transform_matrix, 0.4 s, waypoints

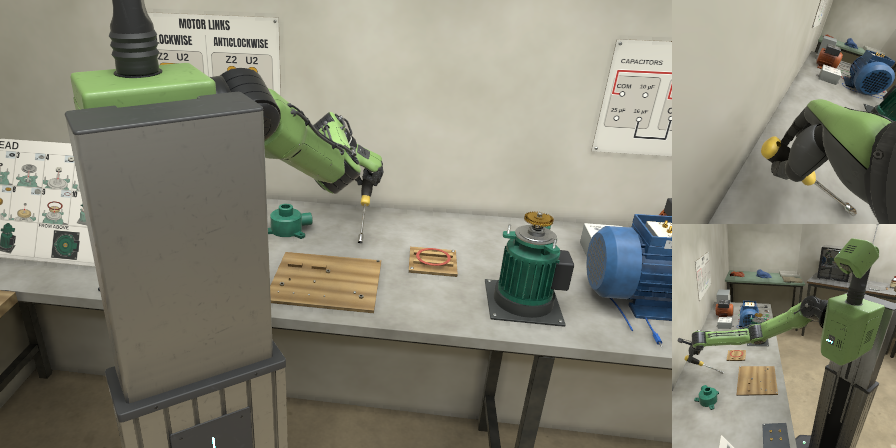R 461 -668 103, 28 -20 -94, -57 -82 1, 16, tips 15 25 124, 15 67 126, 6 45 64, -10 42 57. Base. Camera -859 162 767, 78 -43 -46, -47 -88 2
matrix: 0.771 -0.574 0.277 0.461 -0.538 -0.819 -0.200 -0.668 0.342 0.006 -0.940 0.103; gripper: 0.016; thumb: 0.015 0.025 0.124; index: 0.015 0.067 0.126; middle: 0.006 0.045 0.064; ring: -0.010 0.042 0.057
base: 0.000 0.000 0.000

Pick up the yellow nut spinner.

matrix: 0.771 -0.573 0.278 0.460 -0.538 -0.819 -0.196 -0.668 0.340 0.002 -0.940 0.204; gripper: 0.001; thumb: 0.015 0.033 0.122; index: 0.016 0.059 0.124; middle: 0.006 0.044 0.064; ring: -0.010 0.041 0.057
